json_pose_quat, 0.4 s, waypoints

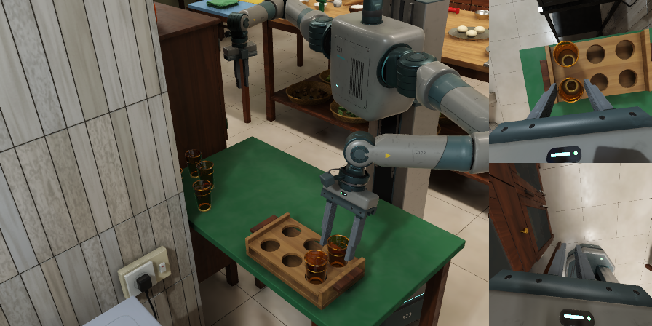R 291 -509 868, 0 0 -100, -100 1 0, 22. L 508 494 838, 25 7 -97, 26 -96 0, 67. Base. Camera 1051 1236 1648, -33 -78 -52, -90 43 -7
{"right": {"position": [0.291, -0.509, 0.868], "rotation": [0.002, -0.705, 0.709, 0.000], "gripper": 0.022}, "left": {"position": [0.508, 0.494, 0.838], "rotation": [0.018, -0.983, -0.132, -0.130], "gripper": 0.067}, "base": [0.000, 0.000, 0.000]}

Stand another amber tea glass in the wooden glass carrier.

{"right": {"rotation": [0.003, -0.705, 0.709, 0.001]}, "left": {"position": [0.506, 0.494, 0.881], "rotation": [0.019, -0.982, -0.132, -0.130]}}
